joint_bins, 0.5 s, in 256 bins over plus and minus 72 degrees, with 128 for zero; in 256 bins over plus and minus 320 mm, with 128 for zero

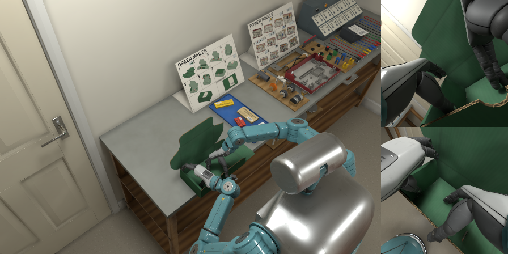R joints 70 28 -73 98 66 -71 62, 469 -22 42, -45 30 -84, 89 24 -39, 93, tips 15 -8 123, 21 99 126, 4 103 125. L joints 35 15 -61 113 -40 -90 67, 523 87 69, 57 17 -80, -78 -18 -59, 96, tips 12 15 122, 21 -98 126, 4 -97 126. Torso joints 272. Base. Camera -58 605 1336, 49 -42 -76, -66 -76 0

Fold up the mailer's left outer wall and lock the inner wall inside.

128 129 128 128 128 128 127 242 128 128 128 128 128 128 128 128 128 127 139 123 131 125 142 131 255 129 127 129 128 126 128 128 126 128 128 128 128 128
